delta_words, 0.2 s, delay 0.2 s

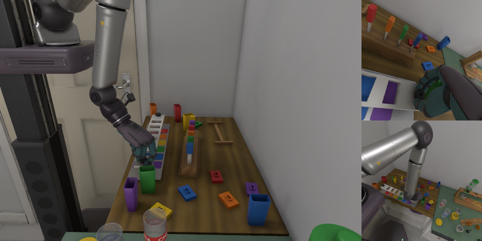R -115 421 615, 0 100 1, 93 1 -37, 17, tips 15 31 124, 24 63 125, 7 63 125, -10 43 56, -22 42 51. Camera 493, 0 42 91, 100 -1 0

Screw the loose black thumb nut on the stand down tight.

R right 1 away 1 tipnear 1 cw 49 close 15t502518494i499490497m499491497r500500500l501499501
